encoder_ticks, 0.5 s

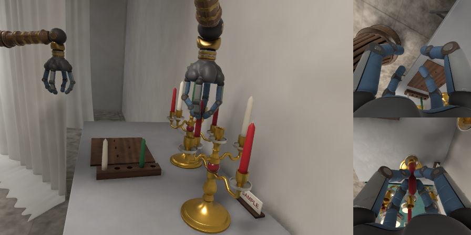R joints 64 99 -110 96 96 -69 94, 676 -477 312, 0 -1 -100, 42 -91 1, 18, tips 0 -18 178, 19 0 178, -1 20 178, -18 0 178. L joints 84 66 -100 132 66 -98 -83, 471 359 259, 0 0 -100, 66 75 0, 59, tips 0 40 179, 39 0 179, 0 -39 179, -39 0 179. Torso joints 465. Camera 93 -936 468, 69 68 -24, 71 -69 11
2778,3173,798,3138,3144,1258,3120,18,0,-18,178,19,0,178,-1,20,178,-18,0,178,3003,2802,913,3549,2797,928,1102,59,0,40,179,39,0,179,0,-39,179,-39,0,179,465

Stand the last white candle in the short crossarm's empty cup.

2810,3233,853,3205,3193,1220,3134,35,0,-27,178,28,0,179,-1,28,178,-27,0,179,3003,2803,915,3549,2798,927,1102,59,0,41,179,39,0,179,0,-39,179,-39,0,179,464
